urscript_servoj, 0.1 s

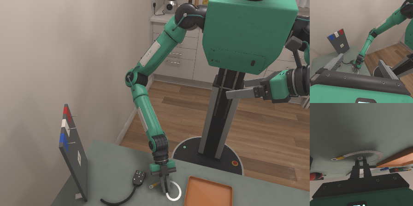R joints 25 34 -61 85 -152 28 17, 600 -143 16, 56 41 -72, -59 81 1, 11. L joints 61 27 -35 105 -72 87 -46, 523 29 576, -21 -83 -52, -91 36 -19, 110. Torso joints 841. Camera 1051 -10 924, -70 -29 -65, -39 92 0
servoj([0.4337, 0.6010, -1.0606, 1.4779, -2.6478, 0.4939, 0.2968]) # right
rq_move(228) # right
servoj([1.0620, 0.4653, -0.6037, 1.8316, -1.2653, 1.5144, -0.8003]) # left
rq_move(0) # left
set_torso([0.841])

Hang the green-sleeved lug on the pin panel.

servoj([0.4489, 0.6230, -1.0582, 1.5407, -2.6482, 0.5587, 0.2933]) # right
rq_move(255) # right
